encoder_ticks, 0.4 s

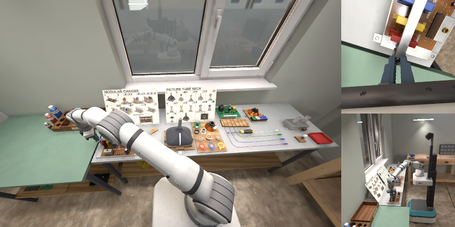R joints -59 64 52 0 64 124, 438 620 104, 0 0 -100, -91 -42 0, 8. Torso joints 479. Base. Camera 4 146 771, 69 -4 -72, -5 -100 0
1381,2774,2635,2046,2781,3458,8,479,0,0,2048

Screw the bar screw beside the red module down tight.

1381,2776,2632,2045,2782,3935,0,479,0,0,2048
